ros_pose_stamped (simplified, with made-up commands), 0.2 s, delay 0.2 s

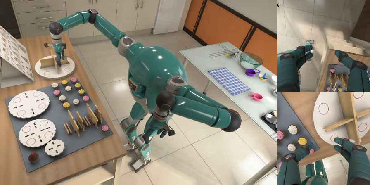R 443 -447 133, -1 -2 -100, -48 -88 3, 55, tips 0 -37 146, 12 35 147, -12 35 146. L 340 377 221, 0 1 -100, 100 0 0, 59, tips 0 39 146, 12 -38 146, -12 -38 146. Base. Camera 789 691 981, -51 -52 -69, -79 59 13
right_pose: {position: {x: 0.4430, y: -0.4474, z: 0.1329}, orientation: {x: 0.968, y: -0.249, z: -0.001, w: 0.013}}
right_gripper: {position: 0.0550}
right_thumb: {thumb_x: 0.0000, thumb_y: -0.0367, thumb_z: 0.1458}
right_index: {index_x: 0.0115, index_y: 0.0354, index_z: 0.1468}
right_middle: {middle_x: -0.0115, middle_y: 0.0355, middle_z: 0.1464}
left_pose: {position: {x: 0.3398, y: 0.3768, z: 0.2209}, orientation: {x: -0.708, y: -0.706, z: -0.003, w: 0.003}}
left_gripper: {position: 0.0592}
left_thumb: {thumb_x: 0.0000, thumb_y: 0.0388, thumb_z: 0.1456}
left_index: {index_x: 0.0115, index_y: -0.0376, index_z: 0.1464}
left_middle: {middle_x: -0.0115, middle_y: -0.0376, middle_z: 0.1464}
base: {forward: 0.0000, left: 0.0000, turn_left: 0.000}

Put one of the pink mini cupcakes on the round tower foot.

right_pose: {position: {x: 0.4130, y: -0.3643, z: 0.1188}, orientation: {x: 0.923, y: -0.385, z: 0.003, w: -0.002}}
right_gripper: {position: 0.0551}
right_thumb: {thumb_x: 0.0000, thumb_y: -0.0369, thumb_z: 0.1457}
right_index: {index_x: 0.0115, index_y: 0.0353, index_z: 0.1467}
right_middle: {middle_x: -0.0115, middle_y: 0.0358, middle_z: 0.1463}
left_pose: {position: {x: 0.3398, y: 0.3770, z: 0.2212}, orientation: {x: -0.708, y: -0.706, z: -0.004, w: 0.003}}
left_gripper: {position: 0.0598}
left_thumb: {thumb_x: 0.0000, thumb_y: 0.0396, thumb_z: 0.1456}
left_index: {index_x: 0.0115, index_y: -0.0379, index_z: 0.1465}
left_middle: {middle_x: -0.0115, middle_y: -0.0379, middle_z: 0.1464}
base: {forward: 0.0000, left: 0.0001, turn_left: 0.000}
